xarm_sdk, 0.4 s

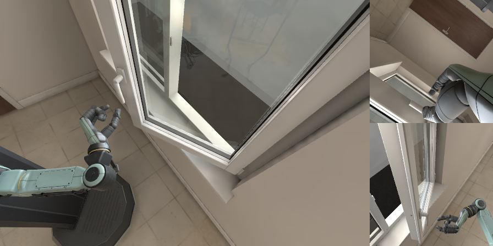R 295 293 1131, 26 96 -3, -97 26 0, 15, tips 20 32 149, 21 80 150, 8 52 89, -13 48 80. Camera 568 -69 1687, 2 53 -85, 99 10 9
arm.set_servo_cartesian([295.1, 292.9, 1130.9, -175.4, 88.5, -100.6])
arm.set_gripper_position(111)
arm.move_thumb(19.8, 32.0, 148.5)
arm.move_index(20.8, 79.8, 149.8)
arm.move_middle(7.5, 52.3, 89.5)
arm.move_ring(-13.2, 48.5, 79.8)

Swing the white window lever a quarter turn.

arm.set_servo_cartesian([289.8, 295.6, 1126.1, -225.0, 89.8, -149.8])
arm.set_gripper_position(113)
arm.move_thumb(19.9, 31.8, 148.5)
arm.move_index(20.6, 80.3, 149.9)
arm.move_middle(7.4, 52.2, 89.5)
arm.move_ring(-13.3, 48.5, 79.2)
